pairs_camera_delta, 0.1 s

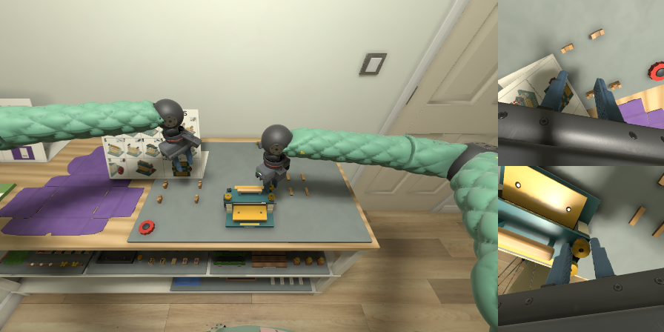R 78 74 689, 0 71 71, 78 -44 44, 28. L -239 -5 713, 0 71 71, -61 56 -56, 39. Base. Camera 670, 0 -71 -71

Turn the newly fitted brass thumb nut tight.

R: position x=+0 y=+0 z=+0 rotation rx=+0.0 ry=-20.5 rz=-20.5 | L: position x=+0 y=+0 z=+0 | base forward=+0 left=+0 turn_left=+0.0
